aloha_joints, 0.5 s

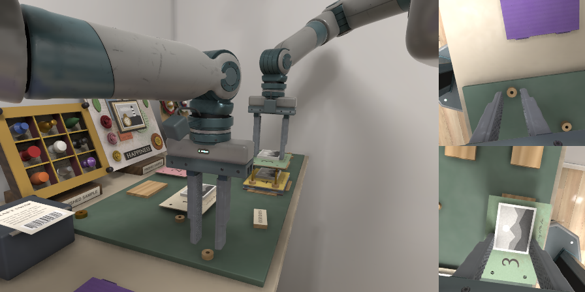R joints 91 34 -121 119 74 -63 -26, 481 -161 103, 0 0 -100, -91 -42 0, 63. L joints 51 50 -92 138 49 -87 24, 334 214 49, 0 0 -100, 91 42 0, 32. Torso joints 870. Base. Camera 37 490 295, 69 -69 -22, -70 -71 3
[0.889, 0.877, -1.612, 2.407, 0.857, -1.524, 0.421, 0.25, 1.582, 0.598, -2.115, 2.084, 1.293, -1.099, -0.455, 0.49, 0.870, 0.000, 0.000, 0.000]

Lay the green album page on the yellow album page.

[0.888, 0.877, -1.612, 2.407, 0.856, -1.524, 0.421, 0.25, 1.555, 0.589, -2.121, 2.067, 1.268, -1.088, -0.448, 0.46, 0.870, 0.000, 0.000, 0.000]
